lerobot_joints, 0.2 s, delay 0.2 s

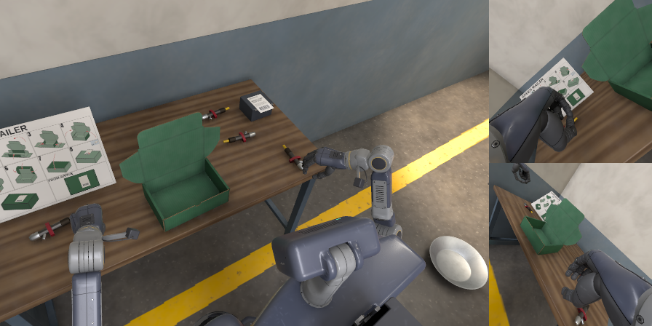R joints 91 63 -31 112 103 -98 -15, 351 -357 206, 30 17 -94, 81 47 34, 22, tips 14 29 124, 21 65 125, 4 66 125, -12 65 121, -27 68 109. L joints 69 83 -58 100 75 -67 13, 551 294 206, 33 -9 -94, -91 24 -34, 0, tips 17 -40 106, 20 -51 107, 7 -43 68, -10 -41 60, -21 -40 55. Torso joints 425. Base. Camera -49 333 1085, 48 -45 -75, -60 -79 9
{"right_j1.pos": 91.5, "right_j2.pos": 63.4, "right_j3.pos": -31.1, "right_j4.pos": 112.5, "right_j5.pos": 102.6, "right_j6.pos": -98.0, "right_j7.pos": -15.4, "right_grip.pos": 22, "right_thumb_x.pos": 14.5, "right_thumb_y.pos": 28.8, "right_thumb_z.pos": 124.0, "right_index_x.pos": 20.8, "right_index_y.pos": 65.1, "right_index_z.pos": 125.1, "right_middle_x.pos": 3.7, "right_middle_y.pos": 65.6, "right_middle_z.pos": 125.3, "right_ring_x.pos": -12.4, "right_ring_y.pos": 65.4, "right_ring_z.pos": 121.2, "right_little_x.pos": -27.4, "right_little_y.pos": 67.7, "right_little_z.pos": 108.9, "left_j1.pos": 68.9, "left_j2.pos": 83.0, "left_j3.pos": -57.6, "left_j4.pos": 100.3, "left_j5.pos": 75.5, "left_j6.pos": -67.2, "left_j7.pos": 12.7, "left_grip.pos": 0, "left_thumb_x.pos": 17.1, "left_thumb_y.pos": -39.9, "left_thumb_z.pos": 105.6, "left_index_x.pos": 19.7, "left_index_y.pos": -51.4, "left_index_z.pos": 107.1, "left_middle_x.pos": 6.7, "left_middle_y.pos": -43.3, "left_middle_z.pos": 68.2, "left_ring_x.pos": -9.7, "left_ring_y.pos": -40.8, "left_ring_z.pos": 60.4, "left_little_x.pos": -21.4, "left_little_y.pos": -40.3, "left_little_z.pos": 54.6, "t1.pos": 425.0, "forward.pos": 0.0, "left.pos": 0.0, "turn_left.pos": 0.0}

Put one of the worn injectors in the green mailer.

{"right_j1.pos": 91.2, "right_j2.pos": 63.2, "right_j3.pos": -31.4, "right_j4.pos": 112.1, "right_j5.pos": 102.3, "right_j6.pos": -97.9, "right_j7.pos": -15.7, "right_grip.pos": 22, "right_thumb_x.pos": 14.7, "right_thumb_y.pos": 29.1, "right_thumb_z.pos": 124.3, "right_index_x.pos": 20.7, "right_index_y.pos": 64.7, "right_index_z.pos": 125.9, "right_middle_x.pos": 3.8, "right_middle_y.pos": 65.7, "right_middle_z.pos": 125.3, "right_ring_x.pos": -12.3, "right_ring_y.pos": 65.5, "right_ring_z.pos": 121.2, "right_little_x.pos": -27.4, "right_little_y.pos": 67.2, "right_little_z.pos": 108.8, "left_j1.pos": 68.5, "left_j2.pos": 83.1, "left_j3.pos": -57.9, "left_j4.pos": 100.0, "left_j5.pos": 75.3, "left_j6.pos": -67.1, "left_j7.pos": 12.7, "left_grip.pos": 0, "left_thumb_x.pos": 18.1, "left_thumb_y.pos": -41.7, "left_thumb_z.pos": 105.1, "left_index_x.pos": 20.2, "left_index_y.pos": -49.7, "left_index_z.pos": 106.5, "left_middle_x.pos": 6.7, "left_middle_y.pos": -43.5, "left_middle_z.pos": 68.6, "left_ring_x.pos": -9.9, "left_ring_y.pos": -40.1, "left_ring_z.pos": 60.7, "left_little_x.pos": -21.0, "left_little_y.pos": -40.4, "left_little_z.pos": 54.3, "t1.pos": 425.0, "forward.pos": 7.5, "left.pos": -6.0, "turn_left.pos": 0.5}
